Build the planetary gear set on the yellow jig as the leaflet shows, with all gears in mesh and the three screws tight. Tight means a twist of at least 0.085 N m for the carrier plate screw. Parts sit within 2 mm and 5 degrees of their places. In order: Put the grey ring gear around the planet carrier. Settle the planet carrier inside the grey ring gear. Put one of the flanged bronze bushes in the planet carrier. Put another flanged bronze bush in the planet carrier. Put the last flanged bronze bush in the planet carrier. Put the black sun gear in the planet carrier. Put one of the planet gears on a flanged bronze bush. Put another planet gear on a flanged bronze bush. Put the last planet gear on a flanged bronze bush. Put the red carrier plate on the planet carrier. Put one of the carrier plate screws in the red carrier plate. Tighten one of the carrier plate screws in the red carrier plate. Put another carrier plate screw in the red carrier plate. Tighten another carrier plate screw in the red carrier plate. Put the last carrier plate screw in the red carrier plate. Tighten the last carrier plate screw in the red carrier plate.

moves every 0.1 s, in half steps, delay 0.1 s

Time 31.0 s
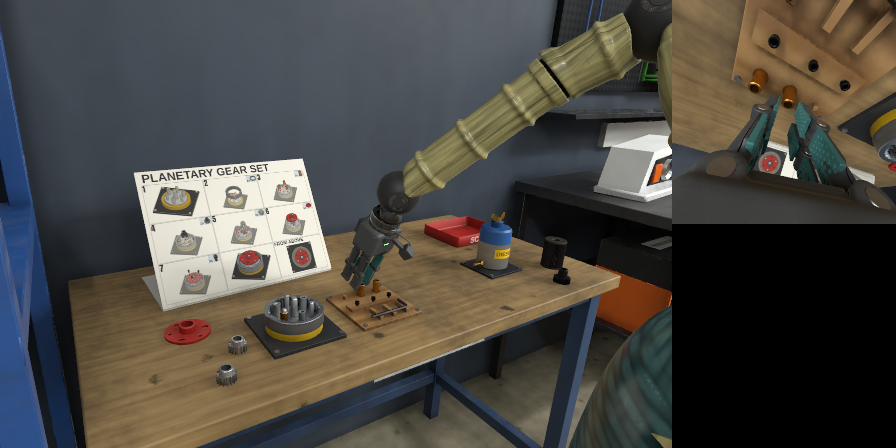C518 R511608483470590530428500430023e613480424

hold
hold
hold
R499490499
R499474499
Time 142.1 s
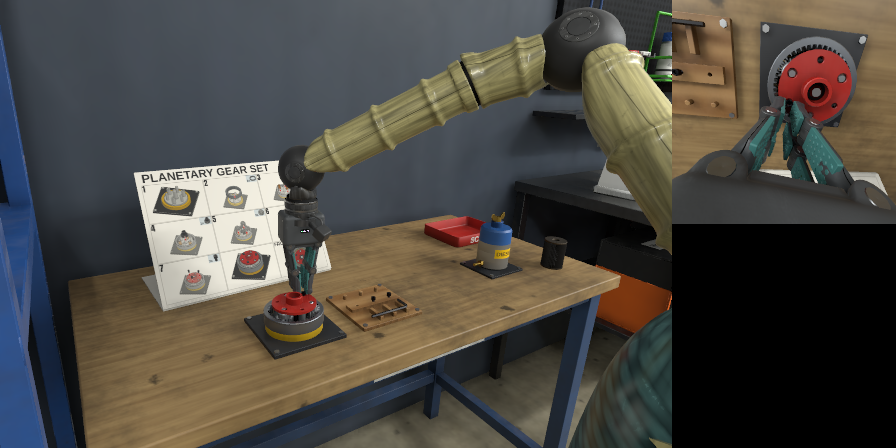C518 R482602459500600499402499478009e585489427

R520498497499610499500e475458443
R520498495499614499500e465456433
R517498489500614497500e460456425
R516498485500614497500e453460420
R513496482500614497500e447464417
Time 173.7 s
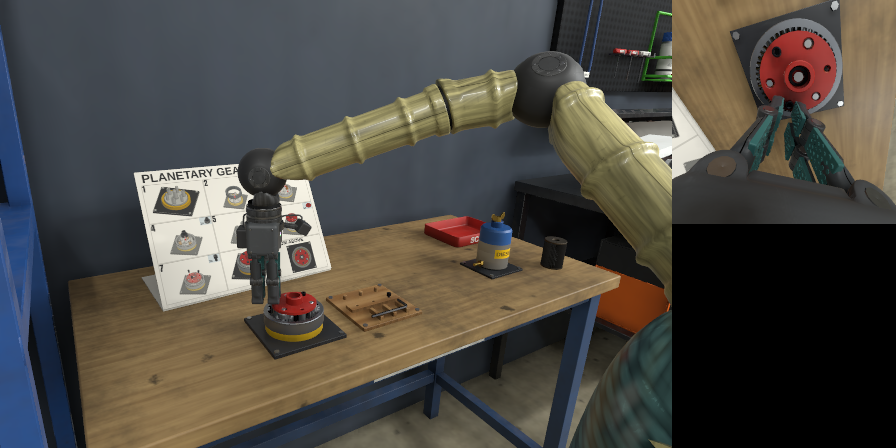C518 R466601446501600500513500401014e580507440

R510500485500392500486e519536531
R504500493499456499500
R494500506500546500500
R490500513500598500500e482468473
R491500517500612500500e482466470
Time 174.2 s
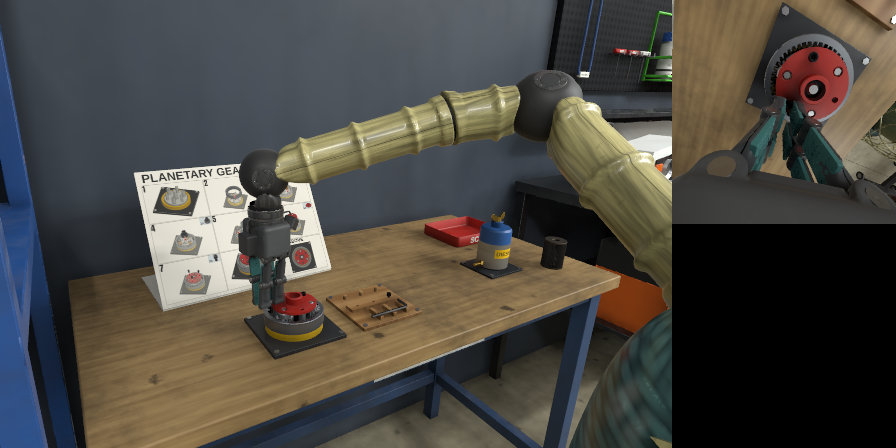C518 R467601443501600500559500419009e582511444

R496500518500616500500e482462464
R500500520503616500500e484458460
R504500518503614500500e485456459
R508500517503612500510e484456457
R504500507504552499505e490478476
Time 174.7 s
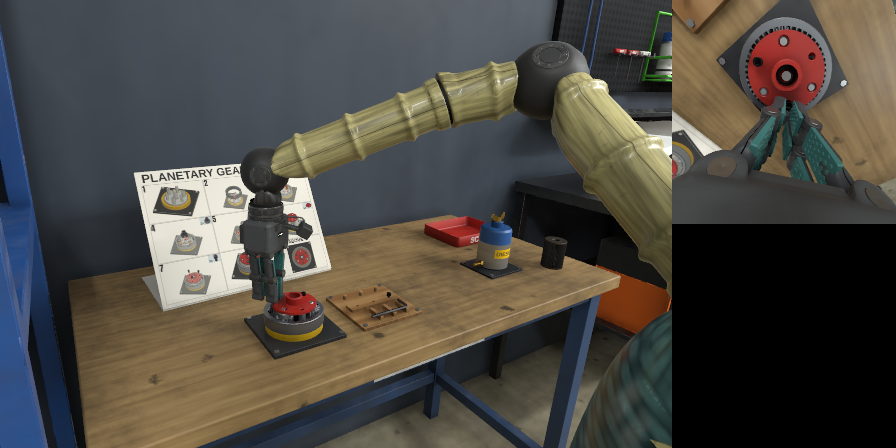C518 R466601448500600499455499411009e578501435

R494498494501460499500e503512511
R492498486500404500500e511534534
R496502484500386500500e515540538
R499500482500384500500e517542537
R502500479500386500500e518540536
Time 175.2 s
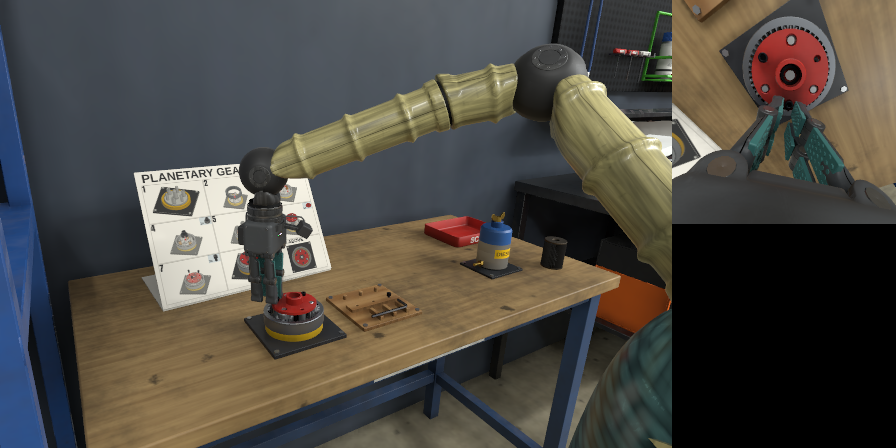C518 R466602446501600500498500400014e580506440

R506500480500388500500e519538534
R510500485499390499500e519538531
R506500492499440499486
R496502504500530500500
R491500511500590500500e485468476
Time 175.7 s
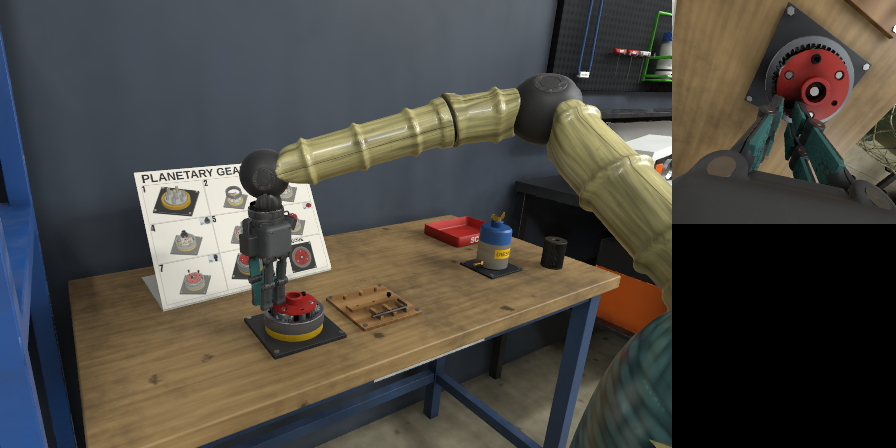C518 R467601443501600500568499426009e583512444

R491500517500610500500e482464470
R496498518501616501500e482460464
R500498520503616500500e483460463
R504498518501614499500e484458460
R508498517501614499500e484454457
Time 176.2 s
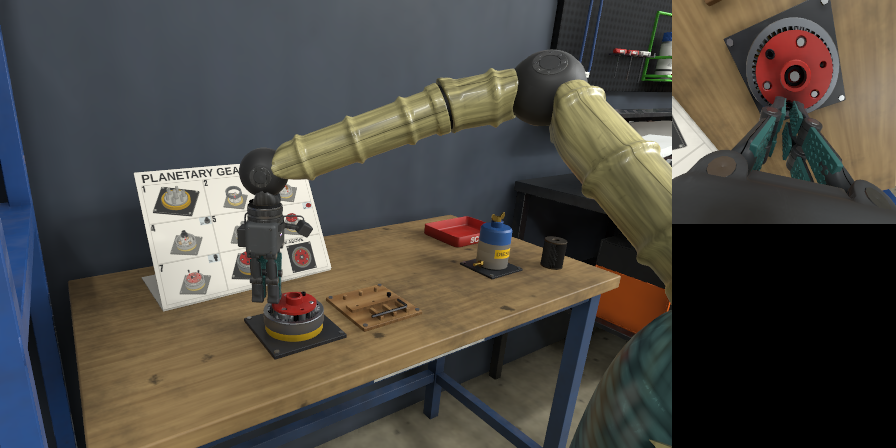C518 R466602447500600499480499402009e579504438

R506498511504570499510e488470470
R497498497504478499505e499506504
R492498486501410499500
R493502484499388499500e512542538
R496500482500386500500e516544540
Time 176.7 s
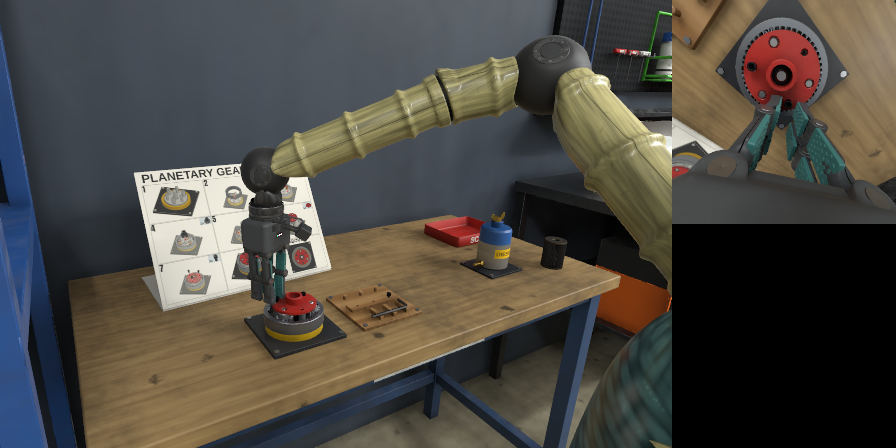C518 R466601448500600500462500408019e578501435

R502500479500386500500e517540537
R506500480499388499500e518538533
R509500483499390499500e519538531
R509502489500408500500e519532526
R506500494500450500500
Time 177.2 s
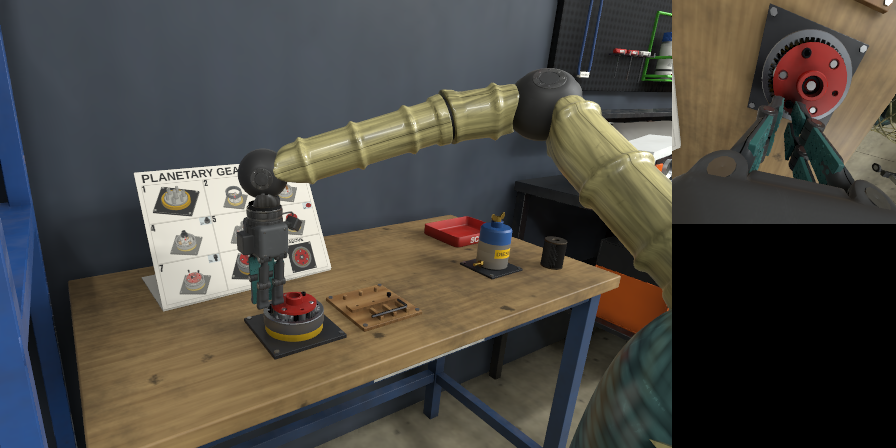C518 R467601443501600500570500428014e584514446

hold
hold
hold
R494500506500546500486
R491500511500592500500e485470476
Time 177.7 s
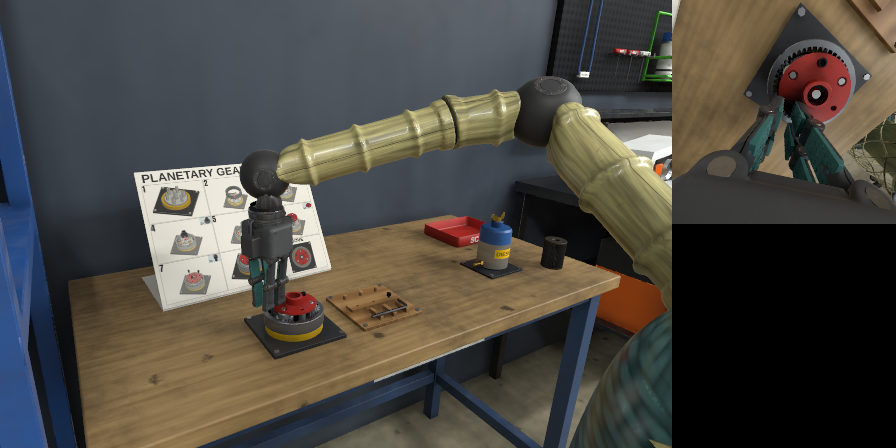C518 R467602442501600500576499435014e583513445

R491498514500610500500e483466472
R493498518501614501500e482462467
R496498518503614500500e482458464
R501498518503614500500e483458463
R504496518503614500500e485456459
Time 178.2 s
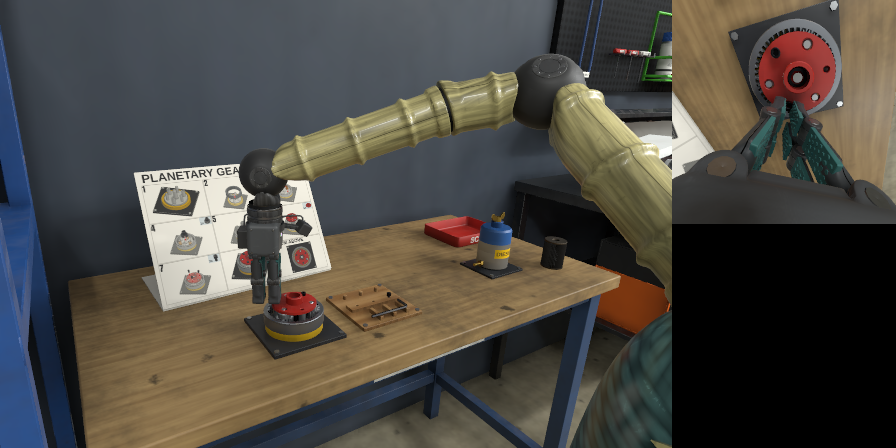C518 R466602447501600499491499400009e579505439

R507496516503602500510e485458459
R501496504503526500505e495486486
R493498493501438499500
R493502484500394500500e511540537
R496502482500386500500e515542541
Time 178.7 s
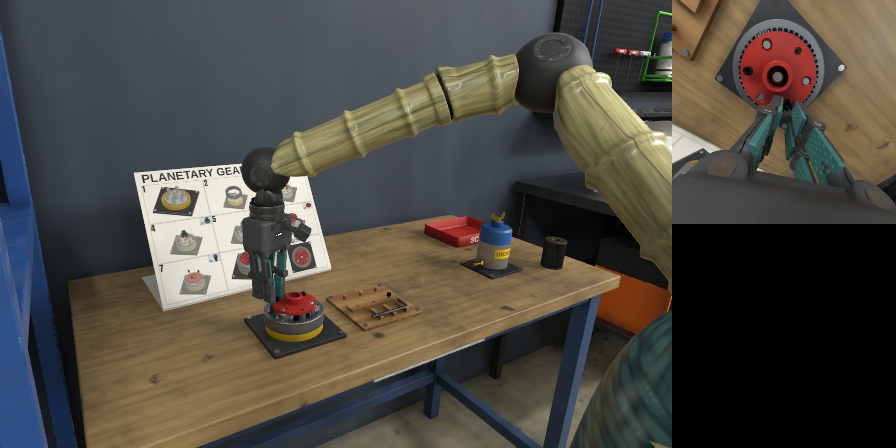C518 R466601448500600500452500413014e578501434

R500500480500386500500e515540536
R503500480500386500500e517540534
R507500482499388499500e518540533
R509500486499396499486e518536530
R503500494500466500500
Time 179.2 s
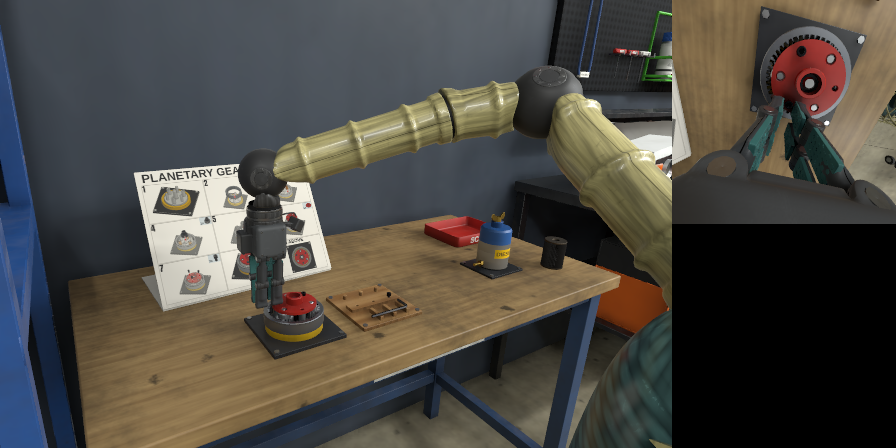C518 R467601444501600500555500416014e583512444

R494500506500554500500
R491498514500600500500e483466472
R493498518501612501500e482466470
R496498518503614500500e483462466
R501498518503614500500e483458463
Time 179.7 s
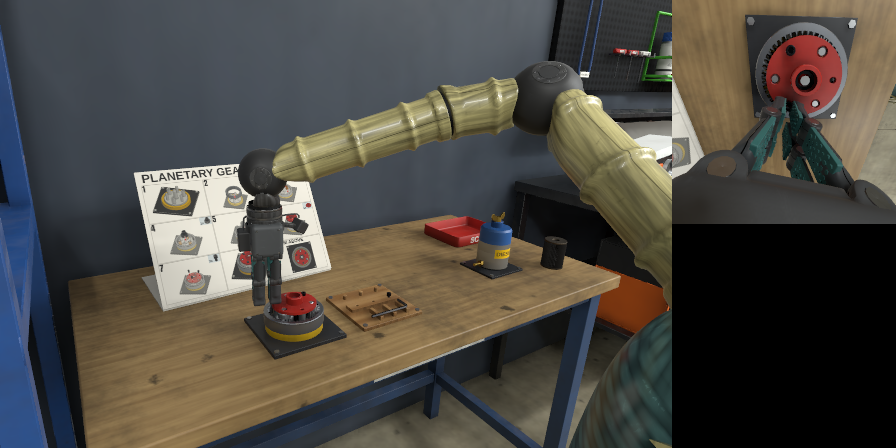C518 R466602446500600499506499400009e580506440

R504498518503614500500e485456459
R508498517501610499510e484456457
R504498507501544499505e492480480
R494498494503452500500e504514516
R493500484501400499500e511536534
